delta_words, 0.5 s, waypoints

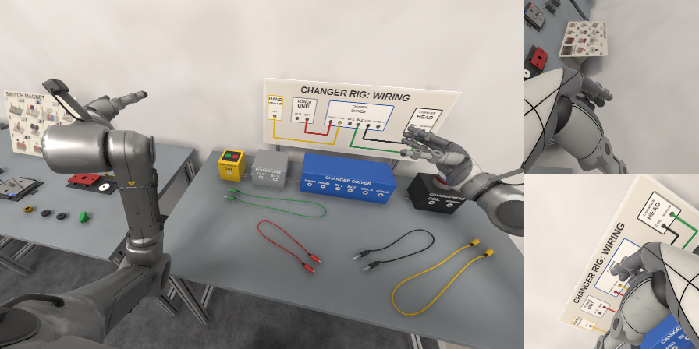R 365 282 433, -82 -9 56, 55 11 83, 104, tips 9 -10 133, 25 112 135, 7 113 135, -11 113 131. L -339 203 498, 26 -5 96, 91 -31 -27, 104, tips 9 10 133, 25 -112 135, 7 -113 135, -11 -113 131. Base. Head 12 42. Camera 641, 0 67 74, 100 0 0

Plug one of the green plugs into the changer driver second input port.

R right 4 down 1 near 1 tipaway 0 L right 4 up 2 near 1 tipaway 0 B500499500
